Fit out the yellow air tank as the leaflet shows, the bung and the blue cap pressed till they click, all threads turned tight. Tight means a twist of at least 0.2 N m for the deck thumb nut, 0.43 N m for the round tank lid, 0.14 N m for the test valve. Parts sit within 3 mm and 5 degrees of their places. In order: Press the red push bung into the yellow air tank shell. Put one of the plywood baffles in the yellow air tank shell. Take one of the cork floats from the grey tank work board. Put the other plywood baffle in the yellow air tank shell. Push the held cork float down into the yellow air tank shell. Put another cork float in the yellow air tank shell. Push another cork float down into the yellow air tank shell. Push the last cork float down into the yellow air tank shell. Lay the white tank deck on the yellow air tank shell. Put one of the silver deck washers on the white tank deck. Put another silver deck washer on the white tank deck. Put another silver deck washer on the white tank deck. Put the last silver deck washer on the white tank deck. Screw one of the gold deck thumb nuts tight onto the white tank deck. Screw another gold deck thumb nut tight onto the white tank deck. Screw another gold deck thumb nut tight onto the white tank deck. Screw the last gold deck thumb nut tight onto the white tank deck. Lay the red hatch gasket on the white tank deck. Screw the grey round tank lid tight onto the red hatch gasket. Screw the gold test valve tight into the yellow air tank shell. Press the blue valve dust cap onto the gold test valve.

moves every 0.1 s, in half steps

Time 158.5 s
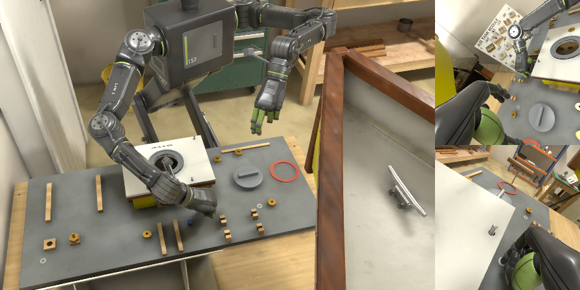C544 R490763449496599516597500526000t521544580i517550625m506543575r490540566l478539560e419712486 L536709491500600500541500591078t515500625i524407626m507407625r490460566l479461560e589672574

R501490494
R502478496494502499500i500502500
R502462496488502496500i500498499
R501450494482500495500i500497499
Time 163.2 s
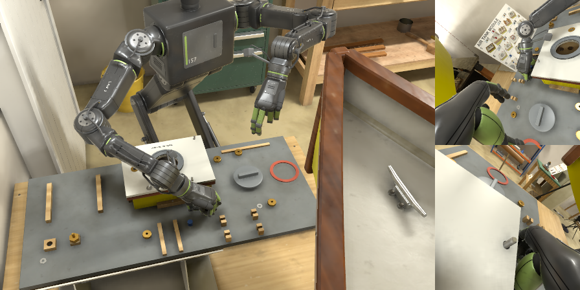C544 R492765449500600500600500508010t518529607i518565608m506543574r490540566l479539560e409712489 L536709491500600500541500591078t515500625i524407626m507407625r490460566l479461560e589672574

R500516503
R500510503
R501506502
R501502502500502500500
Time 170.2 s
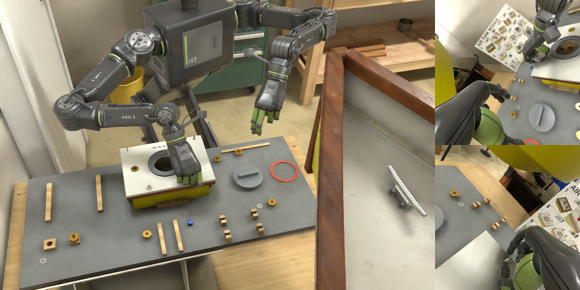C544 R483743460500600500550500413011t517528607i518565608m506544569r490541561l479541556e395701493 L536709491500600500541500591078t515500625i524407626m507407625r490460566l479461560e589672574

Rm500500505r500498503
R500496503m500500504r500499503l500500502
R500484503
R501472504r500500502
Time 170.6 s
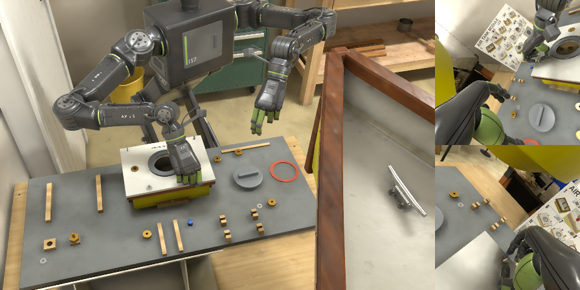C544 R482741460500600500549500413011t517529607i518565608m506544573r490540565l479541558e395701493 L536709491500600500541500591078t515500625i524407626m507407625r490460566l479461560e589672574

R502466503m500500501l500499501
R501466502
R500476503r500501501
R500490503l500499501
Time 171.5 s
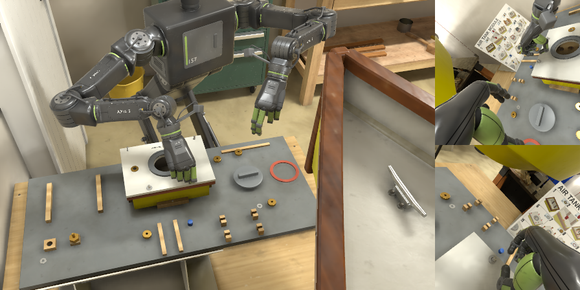C544 R477736458499600500544500410011t517529607i518565608m506544574r490540566l478539560e392698495 L536709491500600500541500591078t515500625i524407626m507407625r490460566l479461560e589672574

R403496455499542498500
R392496451500550500500
R394498449500550500500
R391498449500552500500
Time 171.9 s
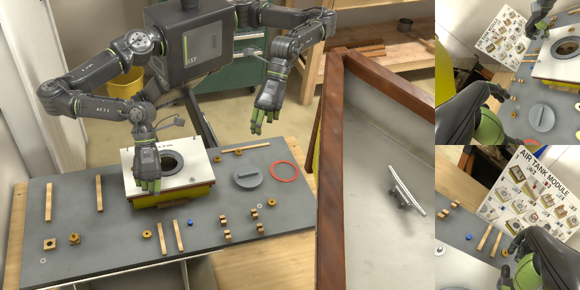C544 R455736447500600500511500401011t517529607i518565608m506544574r490540566l478539560e382693502 L536709491500600500541500591078t515500625i524407626m507407625r490460566l479461560e589672574

R391496449500552500500
R391496449500552500500
R392498451500550500500
R394502452498550501500
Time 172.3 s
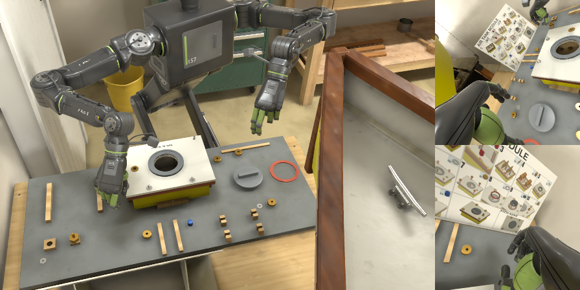C544 R431736435501600500472500404011t517529607i518565608m506544574r490540566l478539560e377690507 L536709491500600500541500591078t515500625i524407626m507407625r490460566l479461560e590672574

R394510449498550501500
R395520451498550501500
R398532452501550502500
R402544454501550502500
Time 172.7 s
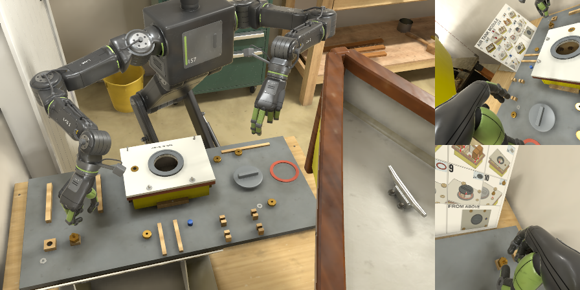C544 R408741424501600500438500421011t517529607i518565608m506544574r490540566l478539560e377691506 L536709491500600500541500591078t515500625i524407626m507407625r490460566l479461560e590672574

R406550456498550501500e525518473
R410552458498550501500
R418546459498544501500
R437538469498534501500
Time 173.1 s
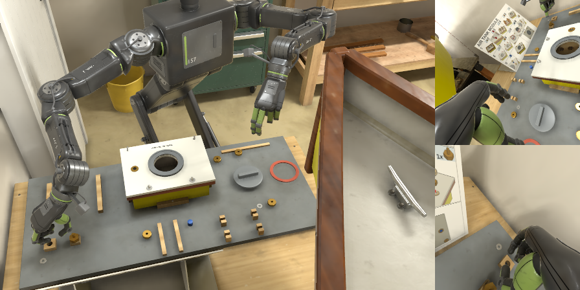C544 R388752414501600500414501448011t517529607i518565608m506544574r490540566l478539560e384696500 L536709491500600500541500591078t515500625i524407626m507407625r490460566l479461560e590672575

R452528477498524501500
R467518484498514501500
R477510492
R489504495
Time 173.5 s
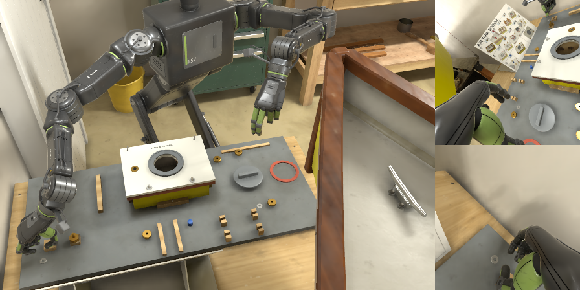C544 R379757410501600500409500459011t517529607i518565608m506544574r490540566l478539560e389699497 L536709491500600500541500591078t515500625i524407626m507407625r490460566l479461560e590672575

hold
hold
hold
R501496504
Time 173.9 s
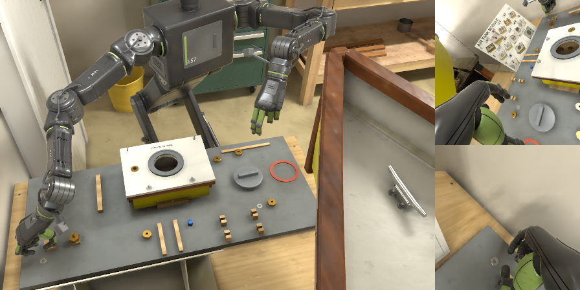C544 R379758409500600499409500459011t517529607i518565608m506544574r490540566l478539560e390699496 L536709491500600500541500591078t515500625i524407626m507407625r490460566l479461560e590672575

R500500503
R499512498
R500526493
R501532494501498502500
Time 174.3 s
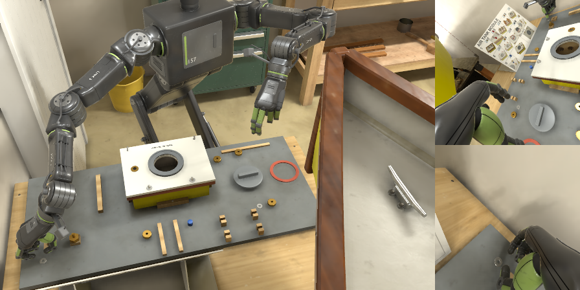C544 R378762408500600500409500459011t517529607i518565608m506544574r490540566l478539560e391701495 L536709491500600500541500591078t515500625i524407626m507407625r490460566l479461560e590672575

R500532497
R502526499
R500518503
R501510504
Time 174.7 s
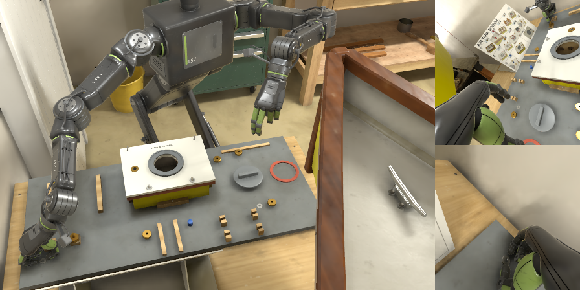C544 R378767408500600500409500458011t517529607i518565608m506544574r490540566l478539560e394704494 L536709491500600500541500591078t515500625i524407626m507407625r490460566l479461560e590672575

R500506503
hold
hold
hold
R502504503t500505500i500496501
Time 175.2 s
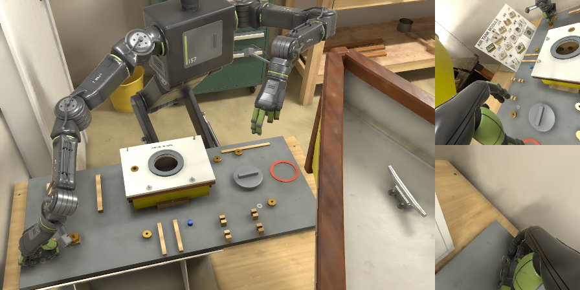C544 R378768408499600499409499458010t517529606i518565607m506544574r490540566l478539560e395704494 L536709491500600500541500591078t515500625i524407626m507407625r490460566l479461560e589672574

R502502503
R502500503
Ri500496500
Rt500501500i500496500
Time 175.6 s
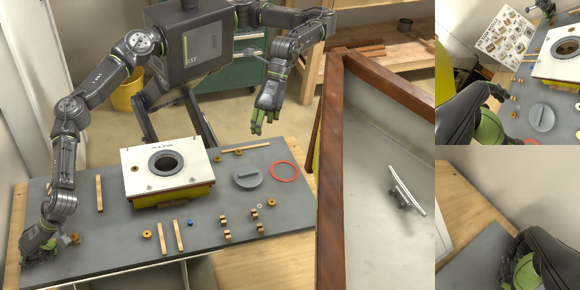C544 R378768407499600500409499458004t517533606i518562607m506544574r490540566l478539560e394704494 L536709491500600500541500591078t515500625i524407626m507407625r490460566l479461560e589672574

R503498505t500497500i500500501
Rt500500499i500498499m500500499r500500498l501500499
Rt501503498i501496498m500500497r500500497l501501497
Rm500500497
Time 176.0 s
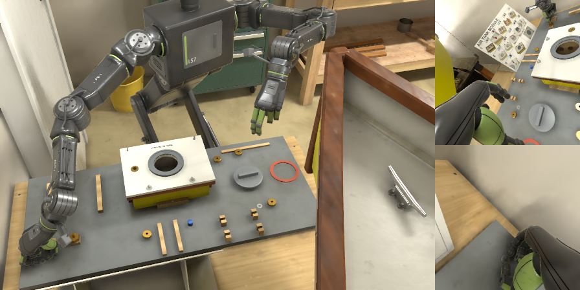C544 R378768408499600500409499458005t517533606i518560607m506544573r490541565l479539558e394704494 L536709491500600500541500591078t515500625i524407626m507407625r490460566l479461560e590672575

Rm500500497r500500497l501500497
Rt500503499m500500497r500500497l500500498
Rm500500497l500500498
Rm500500497r500500497l500500498
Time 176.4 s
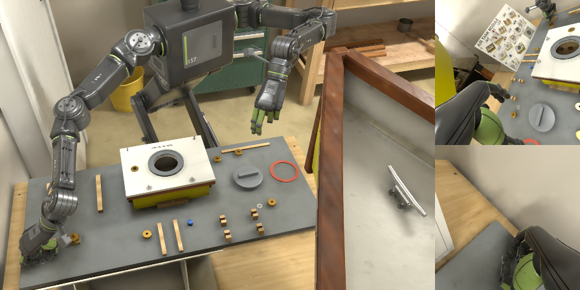C544 R378768408499600500409499458004t518533606i518560607m506544569r491540561l479540555e394704494 L536709491500600500541500591078t515500625i524407626m507407625r490460566l479461560e590672575

R504492502
R509482503m500500497r499501498l500501498
R525470507500496500500
R545466512500490500500
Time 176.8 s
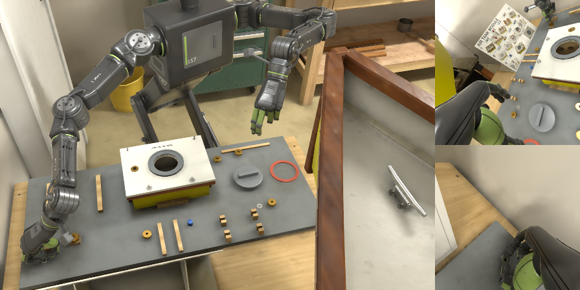C544 R381765408499600500410500457004t518533606i518560607m506544565r490541559l479540553e393703495 L536709491500600500541500591078t515500625i524407626m507407625r490460566l479461560e590672575

R570464517500478500500m500501499r500501499l500501499
R590462520500466500500
R604462523500460500500
R608462522502458499500
